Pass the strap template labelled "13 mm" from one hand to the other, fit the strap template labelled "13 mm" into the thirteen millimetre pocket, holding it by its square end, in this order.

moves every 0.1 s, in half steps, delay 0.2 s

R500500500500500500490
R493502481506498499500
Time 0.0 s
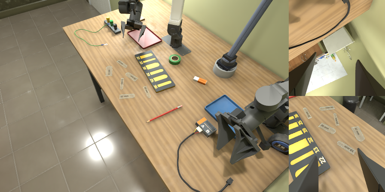C553 R480636442478556420403476510075 L560638297421538453517439423075

R484504452514492496484
R473512417523486491500
R465520388532482486490
R463522370536480483500
R464524359538478481490
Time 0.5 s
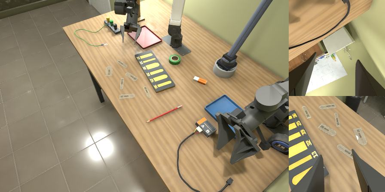C553 R477637433484563424402479503046 L560638297421538453517439423075

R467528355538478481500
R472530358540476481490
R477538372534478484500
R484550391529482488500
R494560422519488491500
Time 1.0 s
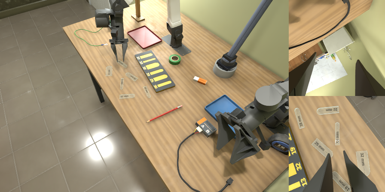C553 R469642404503582443401493484025 L560638297421538453517439423075

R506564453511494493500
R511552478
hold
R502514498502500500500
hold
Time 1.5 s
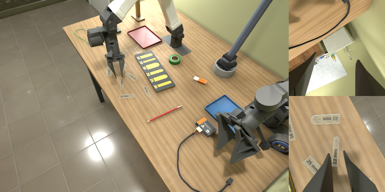C553 R468653390511587452403500477025 L560638297421538453517439423075

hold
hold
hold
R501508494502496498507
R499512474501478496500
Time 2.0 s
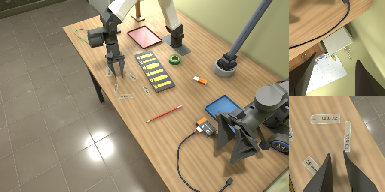C553 R468653390511587452403500477025 L560638297421538453517439423075

R491514449501458496509
R487518427499442496500
R488522421499436494500
R494526434501442494500
R500526454503456494500
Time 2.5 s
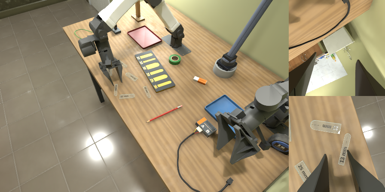C553 R466655382523587457411501455038 L560638297421538453517439423075

R505520475503474496500
hold
R505506495502494498500
R504504498
hold
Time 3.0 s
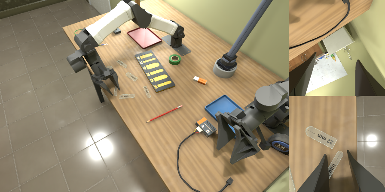C553 R465659374535587465425504434038 L560638297421538453517439423075

hold
R500508502500500502500
R501514504
R505522505
R507522507
R516510512
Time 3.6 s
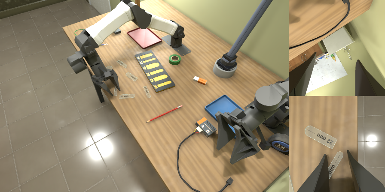C553 R465661375535587465425504434038 L560638297421538453517439423075

R529504524500498502500
R543504537502492500500
R550506544504484499500
R554508543504468499500
R556510541504454499500
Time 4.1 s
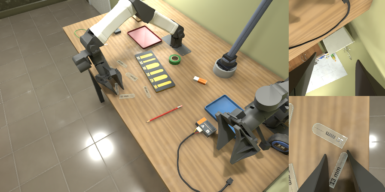C553 R470662379535587465427502432039 L560638297421538453517439423075

R556512545508452497500
R560512543509456495500
R544512529507470495500
hold
hold
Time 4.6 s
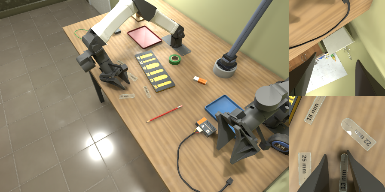C553 R477662385540588475447499415038 L560638297421538453517439423075

hold
hold
hold
R503476508504498499497 L475502525505506495490
R491440507500502502493 L450506551511512491480
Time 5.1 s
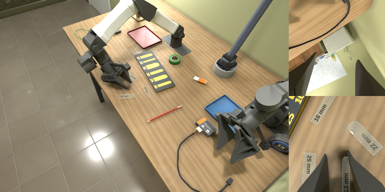C553 R479662386542588477450501413038 L560638297421538453517439423075

R493408521496510502500 L422506581515520488500
R499392540494522503497 L408504599518524486490
R505400570492536501500 L399506610520526483500
R514422591492546501497 L398508614522528481490
R520448594494548499500 L398516616522530481500
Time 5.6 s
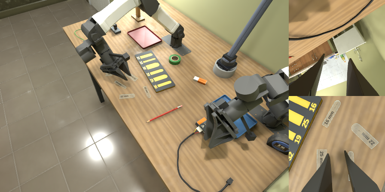C553 R479646392539588472441500419028 L544639312419548468502447415045

R523464584496542499500 L400520616522530481490
R518474564496534499500 L402522613522528481500
R514482547496526499500 L403520611522528479500
R508488527 L401518608522528479500
L399516608522528481500
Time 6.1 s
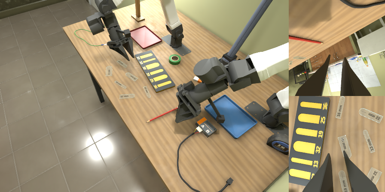C553 R482639408530586459422498438025 L524641334420560491480460410025

L401516610522528481500
L403516611522528481500
L400518614520528479500
L398518614520528479500
L397516612520528479500
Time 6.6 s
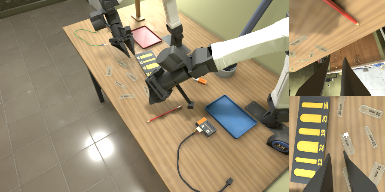C553 R483638410529586458419498441025 L502644357429568517458478412025

L403518607522526479500
L416526596518524482500
L434538579514518484500
L459550554
L478556529
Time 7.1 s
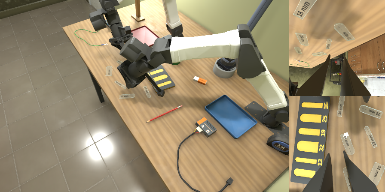C553 R483638410529586458419498441025 L480645379441571540440495420025

L492544513501502494500
hold
hold
hold
L488508520506500503500
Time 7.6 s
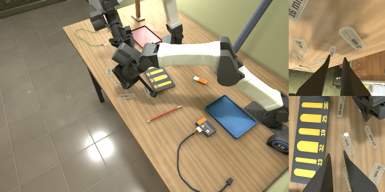C553 R483638410529586458419498441025 L476653383446573542438500422025

L482520535511500507500
L481528537513500508500
L487532528
L494532515506500501500
L497528508
L503524508
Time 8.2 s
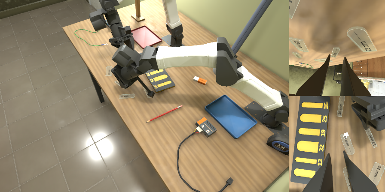C553 R483638410529586458419498441025 L473657388443568546438502421025

hold
hold
hold
L503504506500502500500
L503496506502502502500
hold
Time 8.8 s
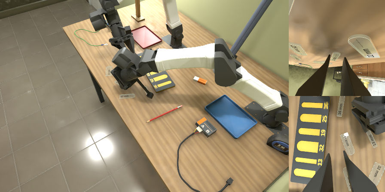C553 R483638410529586458419498441025 L472658389443567547438502421025

hold
hold
L501492504500500502497
hold
L500492502500500500497
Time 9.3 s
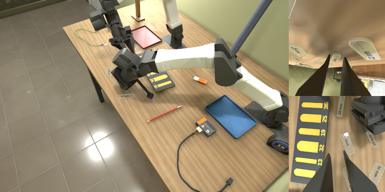C553 R483638410529586458419498441025 L472659389443567547438502422022

hold
L501492506502500502497
hold
L501496506500502502497
L502496504500502500500
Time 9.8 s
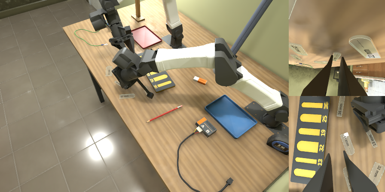C553 R483638410529586458419498441025 L472659389442566547438502421016

L500494502500500500497
L501492506
L501486504
L505458507501504504500
L516426514501508504500
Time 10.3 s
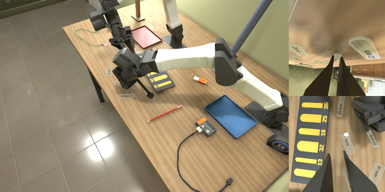C553 R483638410529586458419498441025 L473659389443567547438502422012

L544414529501516504500
L568420544500524502500
L582434554500528502500
L582448554500528502500
L572464545500522502500
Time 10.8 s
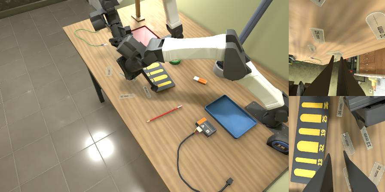C553 R483638410529586458419498441025 L482645395448566554429501429012

L559478533498518500500
L539486519
hold
hold
hold
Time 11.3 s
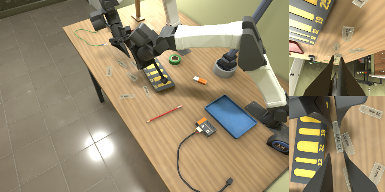C553 R483638410529586458419498441025 L493641401454567559422501438012

R507520493498502498500
R514538484498502496500
R514542484499504496500
R512530484
R507518489
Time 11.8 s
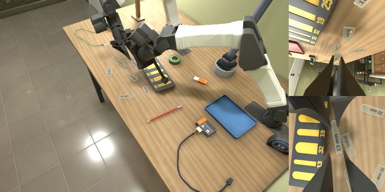C553 R484642409530585457419499442025 L493641401454567559422501438012

R505510493498500498500
hold
hold
hold
R503502496
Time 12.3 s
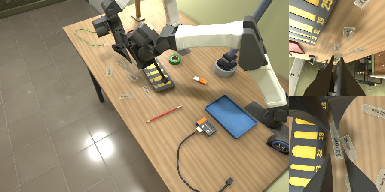C553 R485644408529585457418499442025 L493641401454567559422501438012

R503500494500498498500
R501500494
R499500494
R497498494498498500500
hold
hold
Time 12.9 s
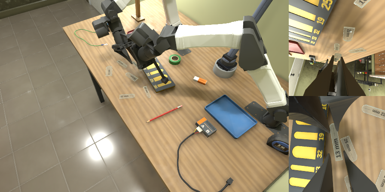C553 R485645407530585457419499441025 L493641401454567559422501438012

hold
R502498498
R504498498
R503496496
hold
R502494498
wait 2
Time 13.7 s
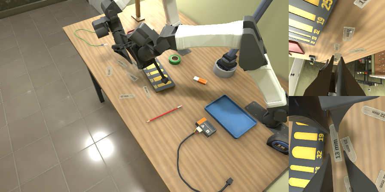C553 R485644407530585457419499441025 L493641401454567559422501438012

hold
R502498498500500500497
R504502498
hold
R504502499500500500497
hold
R502498500500500500497
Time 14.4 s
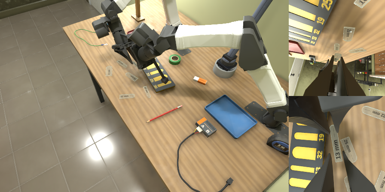C553 R486644406530585457419499441022 L493641401454567559422501438012

R502498500
R504498498500498500497
hold
R502498500500500500497 L502492504500502502516
hold
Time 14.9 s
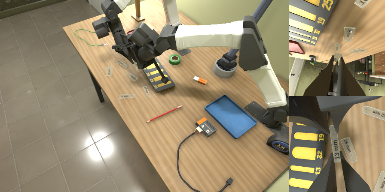C553 R486645407531585457419499441013 L493641402455567559422502438012

hold
hold
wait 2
L512474486
R502500498 L524456471
L549446461
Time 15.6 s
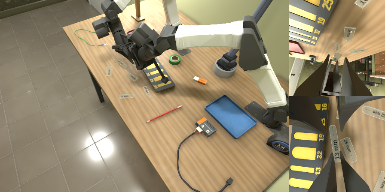C553 R486645407530585457419499441013 L493641401454567559422501438028

R502500500500496500500 L563448456501500504500
R509504507501482504500 L571460453
R516510516503462508500 L569472455
R524514529504442512500 L556480463
R527516537506428513500 L541486473
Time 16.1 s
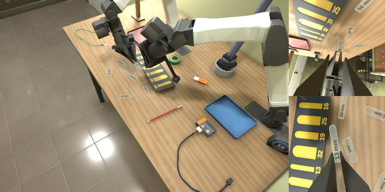C553 R486645407532585459423498437013 L504631393454566559421500438028

R530516543504420516500 L522490485
R532516542504416518500
R532516546504414518500 L504494498
R532516548505414520500
R526518545505418520500
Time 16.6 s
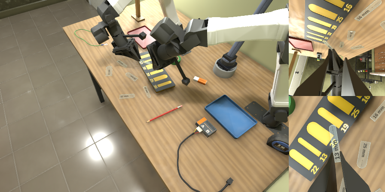C553 R493648415538591481467494406013 L511630389454567559422501438028

R524518543505420520500
R519518538504430516500
R514520530502442514500
R509526523501460508500
R508528513502476504500
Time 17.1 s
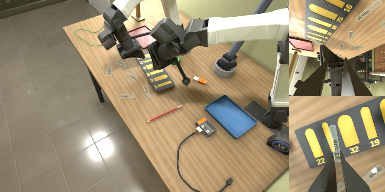C553 R498652424530595504524497403013 L511630389454567559422501438028

R505520505
R502510502
hold
hold
R504516501502500500500
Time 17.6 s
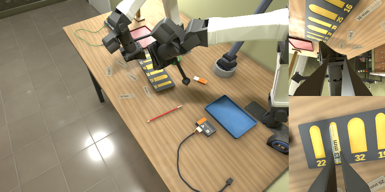C553 R498656426526596508537498407013 L511630389454567559422501438028

R506524503502502500500
R511522505
R510510503500500502500
R508504503498500502500
R508502501
R506504499500500500500
